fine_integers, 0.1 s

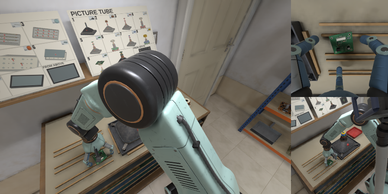R 394 222 47, 0 0 -100, 51 86 0, 111, tips 0 -60 146, 52 30 146, -61 34 145. Base. Camera 48 165 662, 63 -40 -67, -54 -84 0
39354,22240,4685,-8256,-30278,-45,11071,0,-6034,14627,5222,2972,14637,-6055,3438,14520,0,0,0

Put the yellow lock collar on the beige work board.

39276,22252,6667,-8251,-30265,-34,10530,0,-6057,14602,5184,2961,14640,-5300,3064,14632,-22,2,2
